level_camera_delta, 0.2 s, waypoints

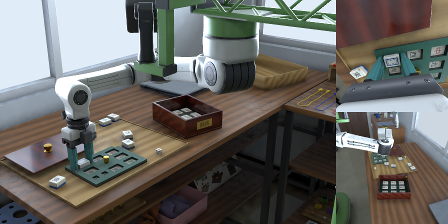R -276 642 1177, 0 100 0, 68 0 74, 48. Base. Camera 675, 0 38 93, 100 1 0

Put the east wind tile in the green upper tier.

R499479498500499500500 B500500500
